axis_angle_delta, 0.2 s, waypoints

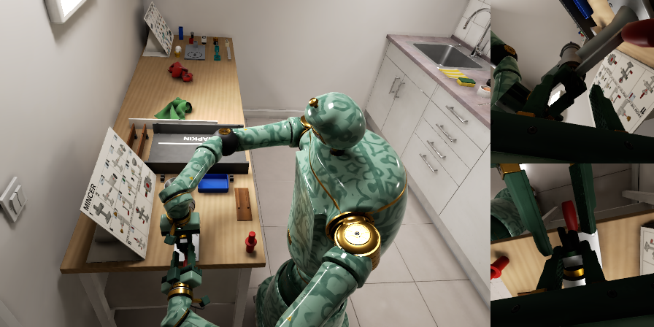R 513 67 941, -7 1 -100, 100 2 -7, 24. L 513 96 939, 1 -100 -1, 80 1 -61, 50. Base. Camera 439 691 1811, -11 -75 -65, -99 7 8

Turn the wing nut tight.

right position: 0.0 0.0 0.0; rotation: -0.28 0.95 -0.14 0.1; gripper: 0.0
left position: 0.0 -0.1 0.0; rotation: -0.01 1.00 0.00 28.0
base: 0.0 0.0 0.0
